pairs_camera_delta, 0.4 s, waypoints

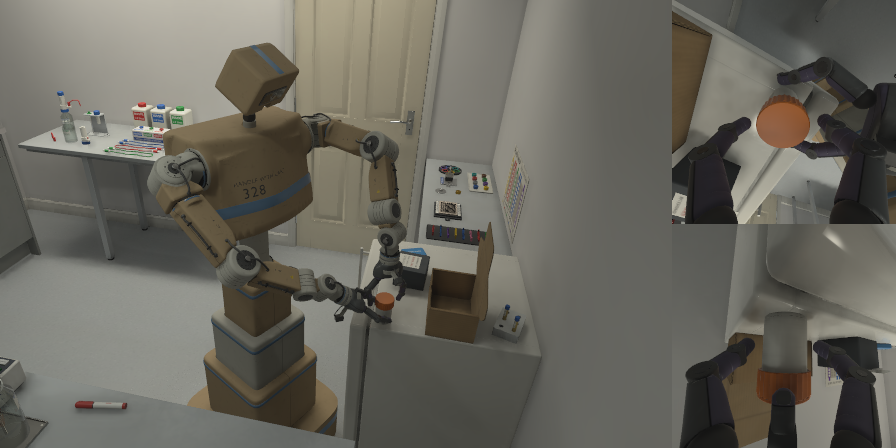R 146 274 1460, 78 38 50, -29 -49 82, 69, tips 0 -43 146, 0 43 147. L 152 235 1440, -4 87 50, -95 13 -30, 78, tips 0 48 146, 0 -47 146. Base. Camera 991, 4 -87 -49

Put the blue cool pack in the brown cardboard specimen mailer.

R: position x=-22 y=-10 z=-14 grip=-1 thumb thumb_x=+0 thumb_y=+0 thumb_z=+0 index index_x=+0 index_y=+0 index_z=+0 | L: position x=+6 y=-31 z=-3 rotation rx=+0.3 ry=-2.1 rz=-2.1 grip=-1 thumb thumb_x=+0 thumb_y=+1 thumb_z=+0 index index_x=+0 index_y=+0 index_z=+0 | base forward=+0 left=+0 turn_left=+0.0
